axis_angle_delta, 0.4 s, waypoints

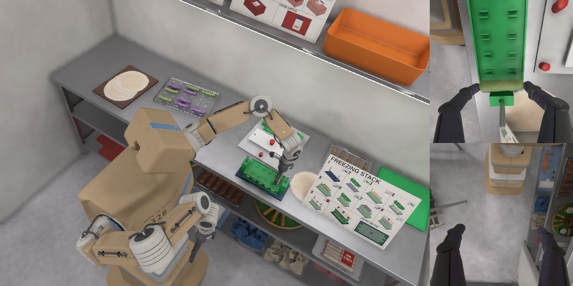R 282 -32 242, 0 0 -100, 0 100 0, 126, tips 0 -74 146, 0 74 147. L 390 513 99, 0 0 -100, 0 100 0, 77, tips 0 48 146, 0 -46 147. Base. Camera 470 -451 1414, -27 57 -78, 85 53 9

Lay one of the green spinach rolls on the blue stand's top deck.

right position: 0.0 0.0 0.0
left position: 0.2 0.0 -0.1; gripper: 6.2; thumb: 0.0 -0.2 0.0; index: 0.0 0.3 0.0
base: 0.0 0.0 0.0
